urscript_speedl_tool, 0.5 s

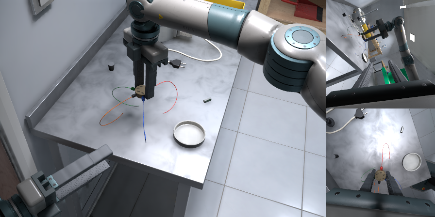R -16 623 686, 0 100 0, 61 0 -80, 39. L -90 563 402, 74 0 67, 17 -97 -19, 58. Camera 717, 4 71 70, 100 -6 0

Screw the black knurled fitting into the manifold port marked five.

speedl(in_tool([0.000, -0.005, 0.101, 0.00, 0.00, -0.55]), a=5) # right
rq_move(255) # right
speedl(in_tool([0.000, 0.000, 0.000, 0.00, 0.00, 0.00]), a=5) # left
rq_move(139) # left
